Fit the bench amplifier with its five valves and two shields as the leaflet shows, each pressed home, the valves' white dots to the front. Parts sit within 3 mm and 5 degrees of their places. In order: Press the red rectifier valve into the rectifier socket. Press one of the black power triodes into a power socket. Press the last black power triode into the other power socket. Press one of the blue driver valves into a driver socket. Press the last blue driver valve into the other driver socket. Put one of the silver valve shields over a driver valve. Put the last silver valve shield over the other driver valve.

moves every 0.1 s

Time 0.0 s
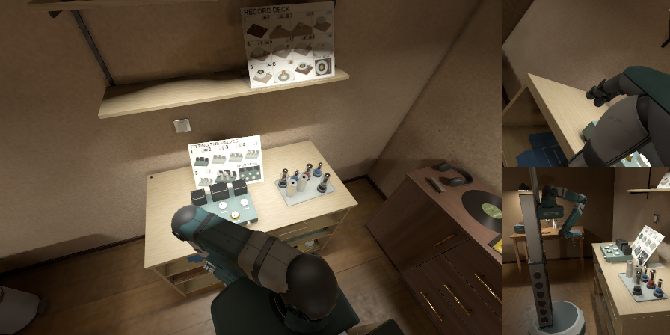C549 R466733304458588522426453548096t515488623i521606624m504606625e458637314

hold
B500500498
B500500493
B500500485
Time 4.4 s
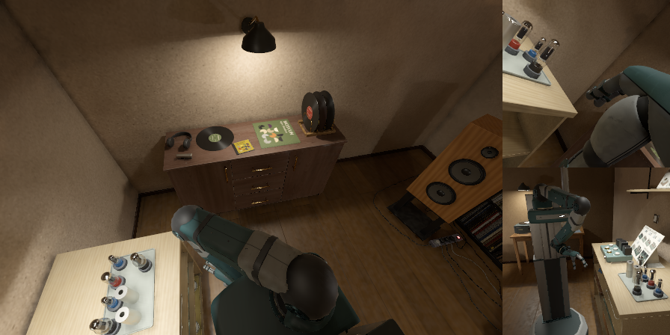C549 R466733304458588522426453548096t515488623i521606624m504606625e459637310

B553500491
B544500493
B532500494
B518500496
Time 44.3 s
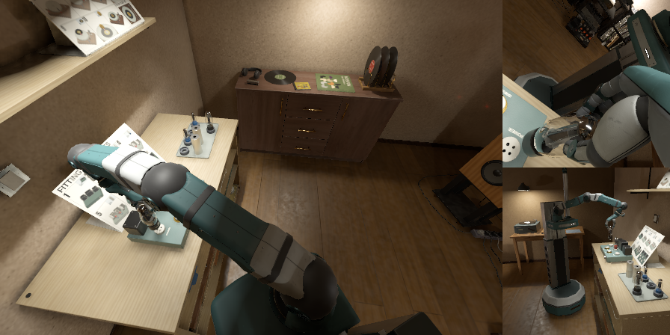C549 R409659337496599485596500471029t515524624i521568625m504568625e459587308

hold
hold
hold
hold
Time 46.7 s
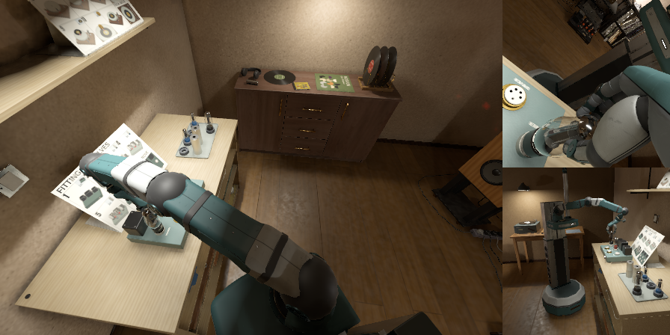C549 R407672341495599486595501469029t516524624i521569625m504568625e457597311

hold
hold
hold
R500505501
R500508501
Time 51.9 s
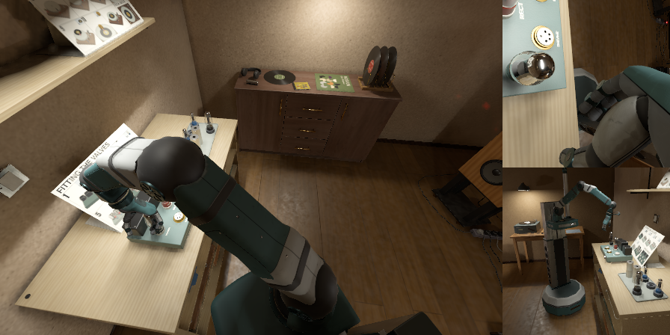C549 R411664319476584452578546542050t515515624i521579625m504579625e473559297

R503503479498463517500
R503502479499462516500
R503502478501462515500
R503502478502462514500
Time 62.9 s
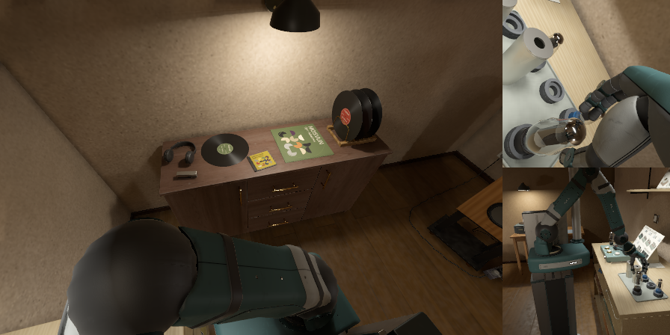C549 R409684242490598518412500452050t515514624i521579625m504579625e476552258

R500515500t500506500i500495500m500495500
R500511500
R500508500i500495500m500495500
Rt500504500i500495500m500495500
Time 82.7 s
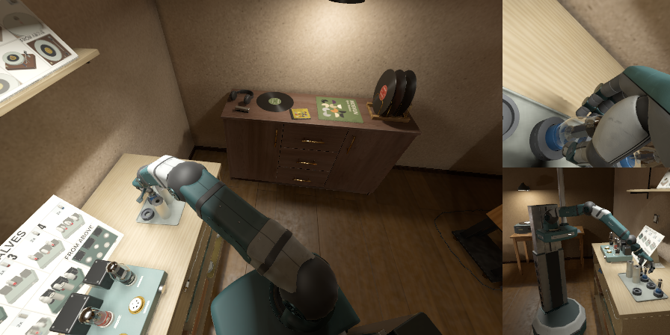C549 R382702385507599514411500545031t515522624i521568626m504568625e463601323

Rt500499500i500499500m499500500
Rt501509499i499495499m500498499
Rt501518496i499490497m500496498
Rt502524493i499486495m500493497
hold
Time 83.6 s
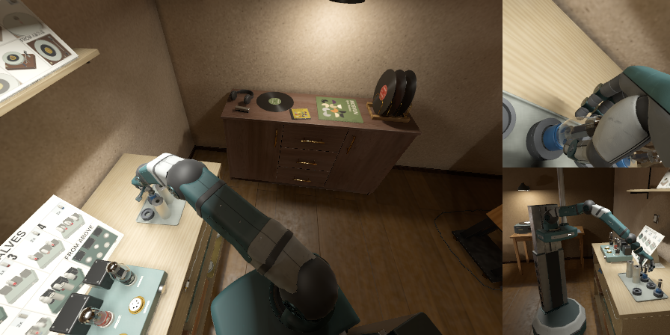C549 R382699385507599514411500545027t515524624i522566625m504567625e464598322

R503469491494506501500
R505471485486515500500
R507477480479524500500
R508483480476530499500
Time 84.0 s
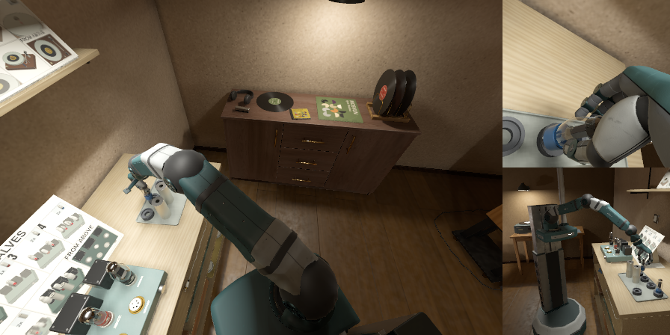C549 R384687378506600494422509562027t515524624i522566625m504566625e466588320

R508488481476533498500
R507491482477534497500
R507493482479535495500
R508493481481535493500
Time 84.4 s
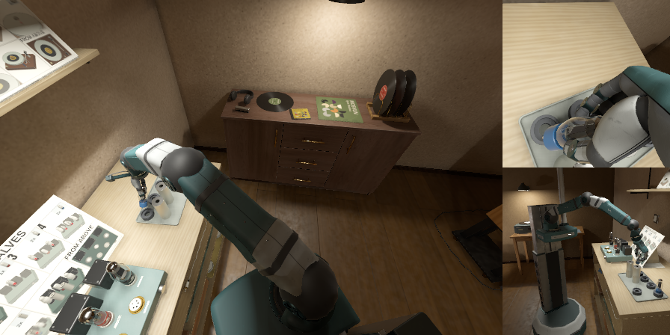C549 R387683369498591459462537585027t515524624i522566625m504566625e466586318

R509494480483536492500
R509494479485537491500
R509494477486537489500
R509494476488536487500
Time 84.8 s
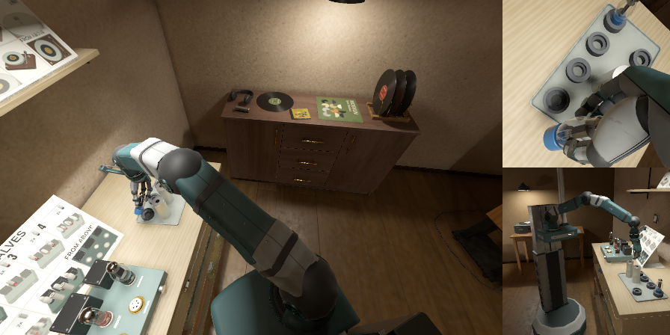C549 R390680359482581445515558580027t515524624i522566625m504566625e465585316

R509495476491536486500
R509494474493536484500
R508494473495536482500
R507494473497535480500
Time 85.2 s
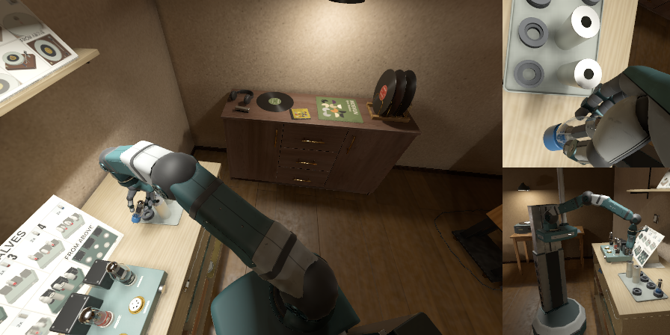C549 R393677348470581449566556551027t515524624i522566625m504566625e462585313

R507493472500535479500
R507493471503534478500
R507493470505532476500
R506492467508530475500
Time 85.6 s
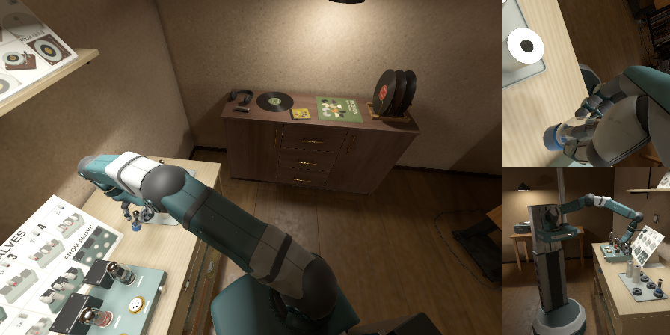C549 R396674336477592467596528510027t515524624i522566625m504566625e457590308

R507492464511527476500
R508492464509517482500
R508493469506507489500
R505496482502502494500
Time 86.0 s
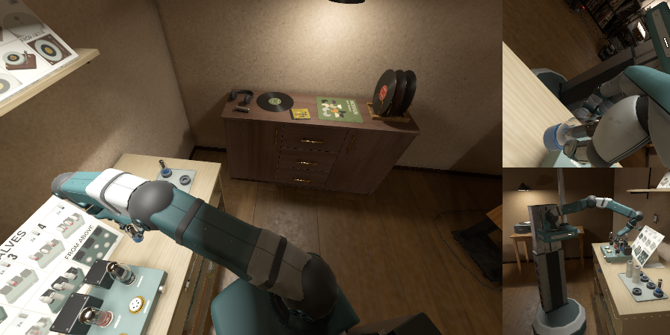C549 R400671322495599485599502485027t515524624i522566625m504566625e453591300

R502499495
R501500501500500500500
hold
hold
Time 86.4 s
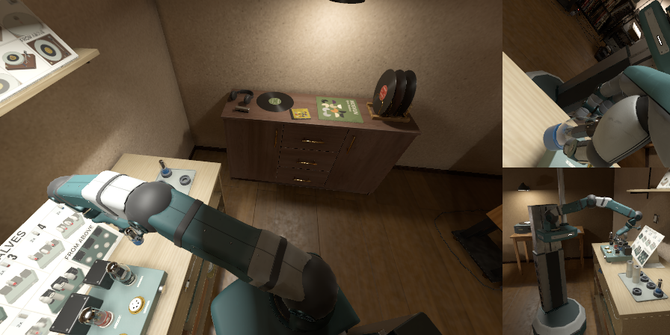C549 R401670320497599485599501484027t515524624i522566625m504566625e453591299

hold
B500500495
Rt502524493m501492498 B500500486
B500500475
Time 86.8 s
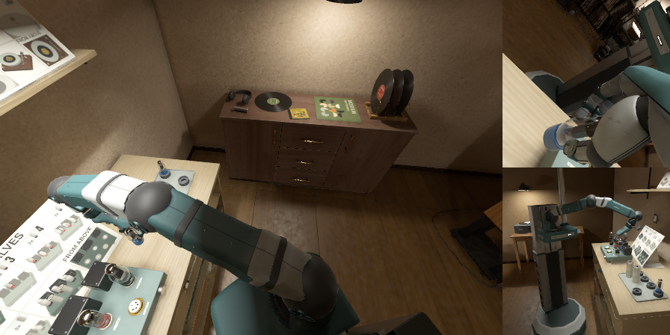C549 R401670321497599485599501484027t515524624i522566625m504566625e453591299

R501500502 B500500466
B500500457
B500500448
B500500440
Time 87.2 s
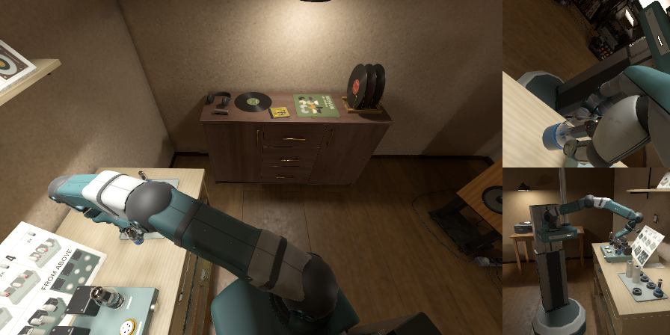C549 R401671321497599485599501484027t515524624i522566625m504567626e453591299

B500500434
R501500501 B500500429
R501500501 B500500425
B500500421
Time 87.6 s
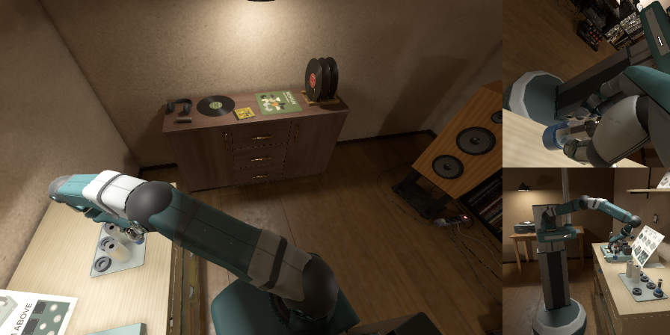C549 R401671321497599485599501484027t515524624i522566625m504567626e453591299

R500499501500500500500 B500500419
B500500420
B500500420
Rt503524493i498485496 B500500422
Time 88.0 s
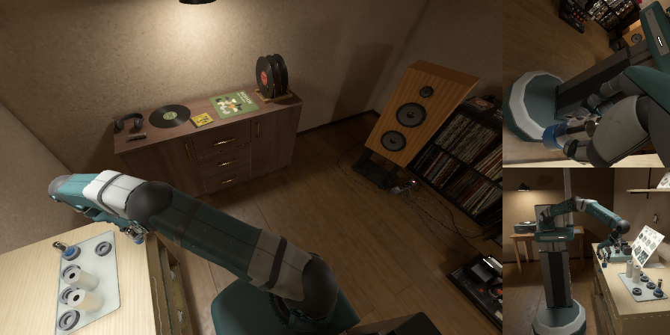C549 R401670321497599485599501484027t515524624i522566625m504567626e453591300

B500500424
B500500430
B500500436
R500500499 B500500442
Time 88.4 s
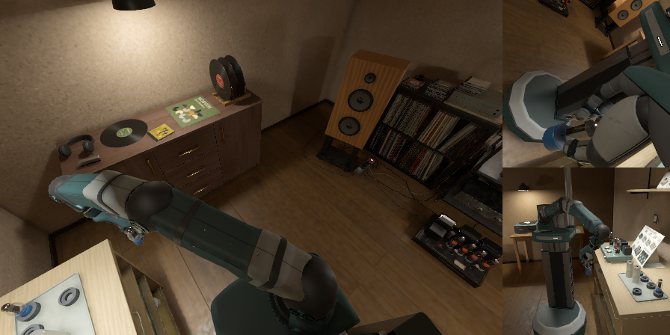C549 R401670321497599485599501484027t515524624i521566626m504567626e453591299

B500500450
R500500499 B500500459
B500500468
B500500477
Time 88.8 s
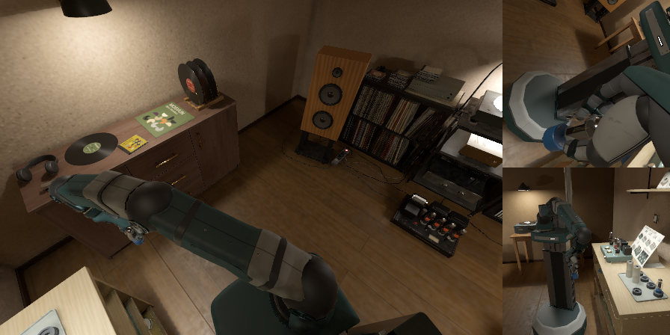C549 R401671321497599485599501484027t515524624i521566626m504567626e453591299

B500500487
R499500498 B498500497
B493500506
R500499498 B484500513
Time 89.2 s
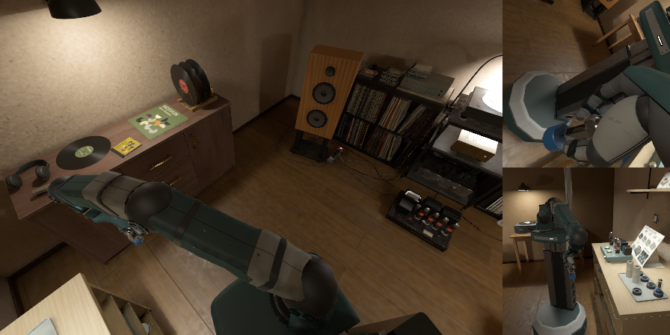C549 R401671321497599485599501484027t515524624i521566626m504567626e453591299

B475500519
B466499525
R500499497 B458499531
B451498535
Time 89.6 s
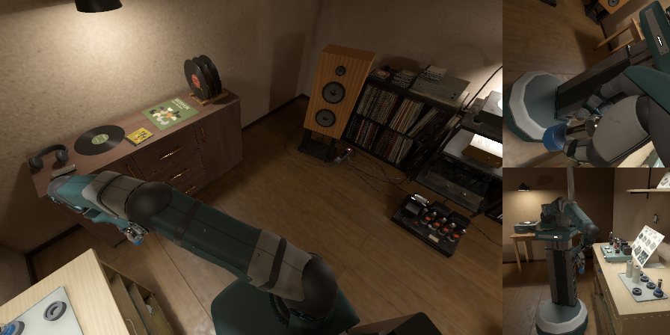C549 R401671320497599485599501484027t515524624i521566626m504567626e453591299

R501499499500500500500 B444498539
R501499498 B439498542
B435497545
B433497549
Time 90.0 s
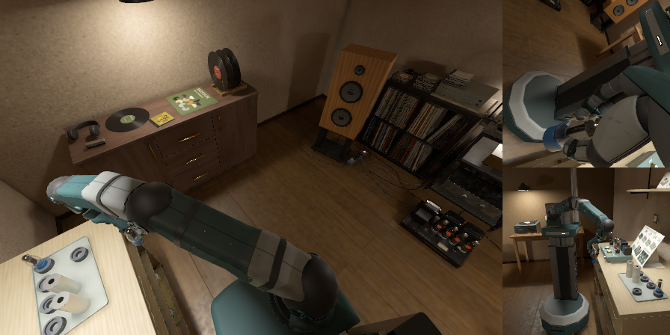C549 R401671320497599485599501484027t515524624i521566626m504567626e453591299

B430497549
B430497549
B431497549
B432497548
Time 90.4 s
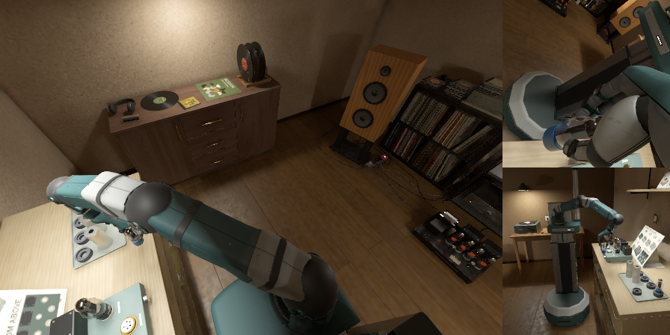C549 R401671320497599485599501484027t515524624i521566626m504567626e453591299

B436497545
B440497542
B445498538
B451498533
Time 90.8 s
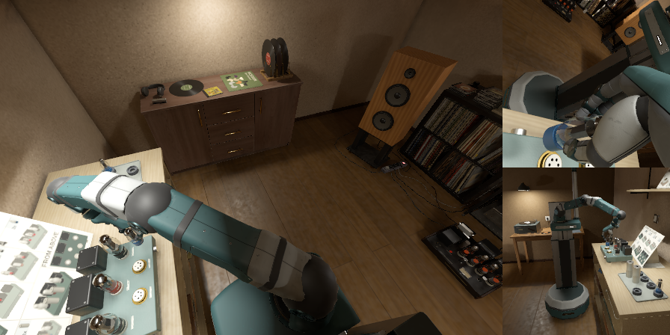C549 R401670320497599485599501484027t515524624i521566626m504567626e453591299

B459498529
R500500502 B467499523
B475499516
R501500504 B484499510
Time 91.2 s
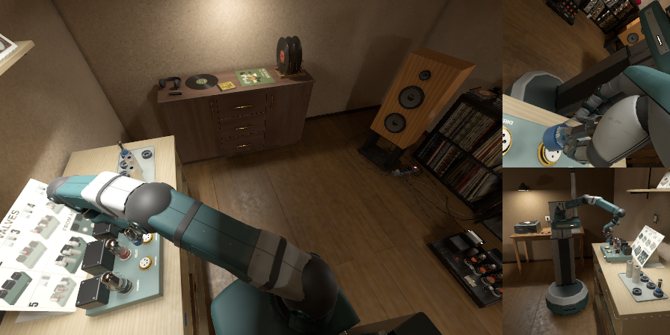C549 R401670321497599485599501484027t515524624i521566626m504567626e453591300

B493499505
hold
R500501502
hold
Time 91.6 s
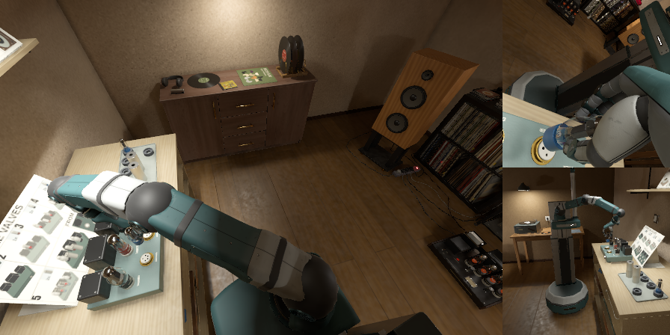C549 R401671321497599485599501484027t515524624i521566626m504567626e453591299

hold
hold
hold
R502507491500498500500 B500500500
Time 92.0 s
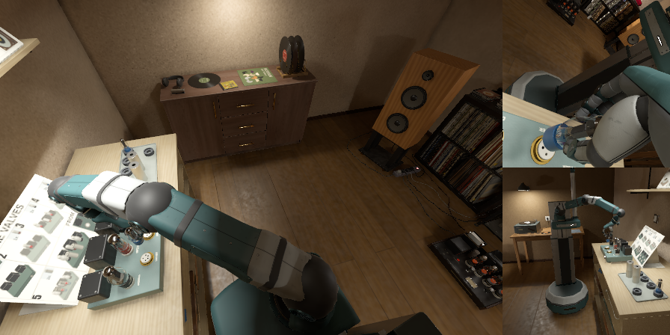C549 R401671321497599485599501484027t515524624i521566626m504567626e453591299

R504513482500497500500
R504514481500497500500
R503511486500497500500
R502507491
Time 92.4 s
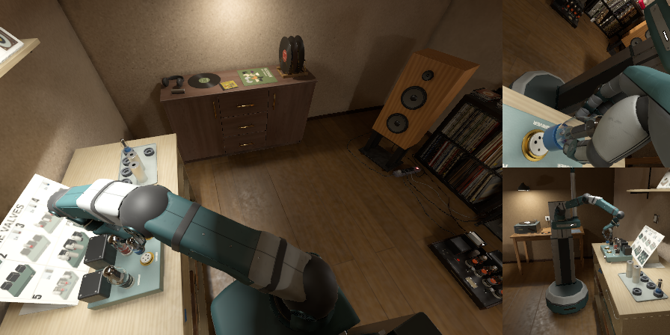C549 R402676314498599485599501489027t515524624i521566626m504567626e453589296

R502503495
R501502498
hold
R500500500
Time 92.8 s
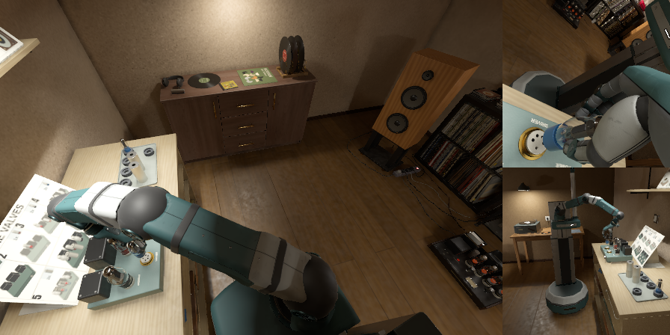C549 R402677312498599485599501489027t515524624i521566626m504567626e452589295

hold
hold
R501503500499499500500
R501507500
R501511500
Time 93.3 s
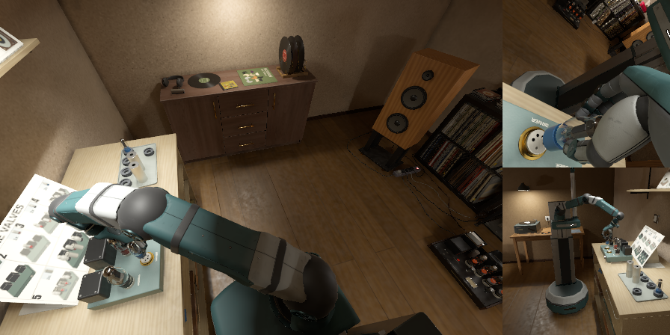C549 R403679312498599484600500490027t515524624i521566626m504567626e452589295

R501513500
R501512500
R500509500
R500506500
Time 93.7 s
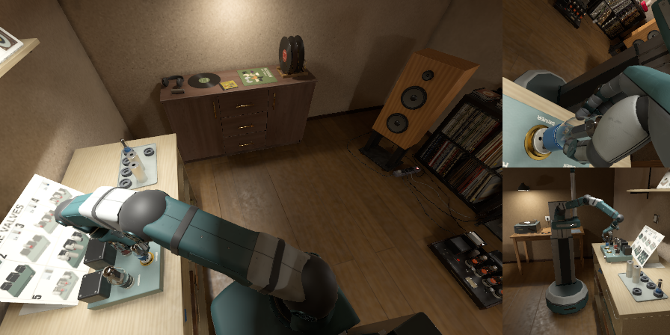C549 R403684312498599484600500490027t515524624i521566626m504567626e451592295

R500505500
R501504500
R501504500
Rt501523493
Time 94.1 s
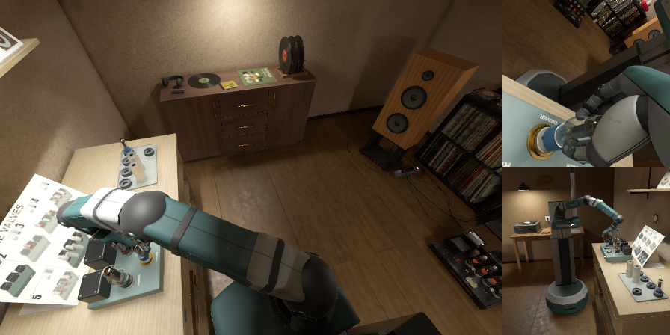C549 R403686312498599484600500490027t516524624i521566626m504566626e451593295

R500503500500500499500
R500502500
hold
hold
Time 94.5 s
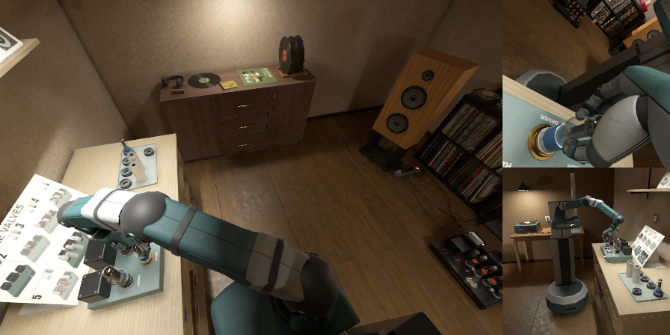C549 R403686312499599484600500490027t516524624i521566626m504566626e451594295

R500504499
R500507499
R500509500
R500510500
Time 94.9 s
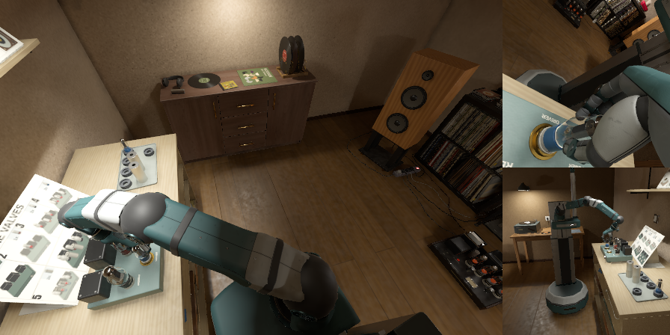C549 R403687312499599484600500490027t516524624i521566626m504566625e450595296

R500511499
R500512499
Rt500523493i500485495
Rt502523493
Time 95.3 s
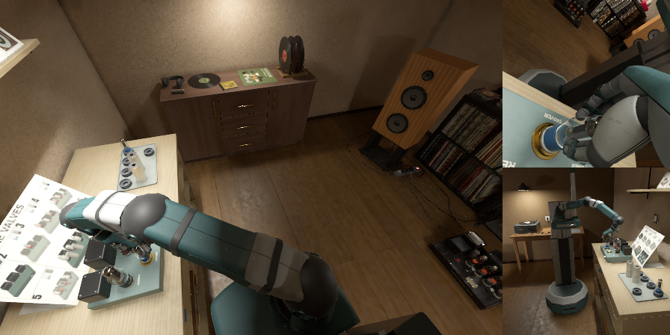C549 R402688313498599484600500490027t515524624i521566625m504566625e450596296

R500505499
R500501499
R500499499
R500498499
hold
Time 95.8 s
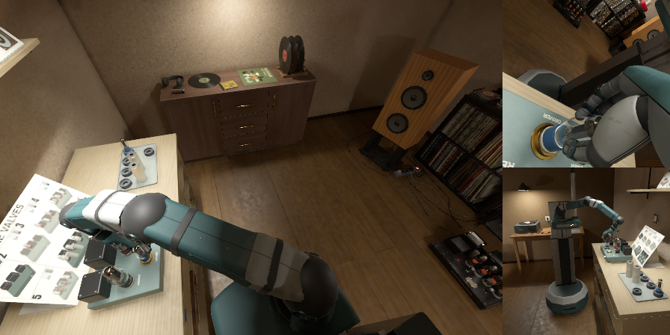C549 R403688312499599484599500490027t516524624i522566625m504566625e451595295

hold
R500501500
R500503500
hold
hold
R500500500
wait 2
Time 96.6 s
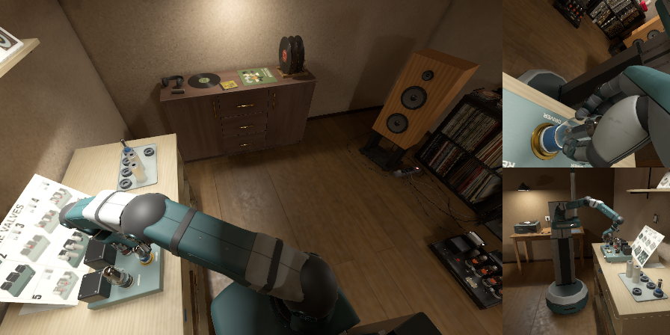C549 R403688312499599484600500490028t516523624i521566625m504566626e450595296

hold
R500500500
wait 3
Rt500517496i499490497m500494498
Rt500505499i500497499m500498499
Rt500499500i500501500m500501500
Rt500497500i500503500m500503500
Rt500495500i500506500m500507500
Rt500494500i500509500m500510500
Rt500497500i500506500m500506500
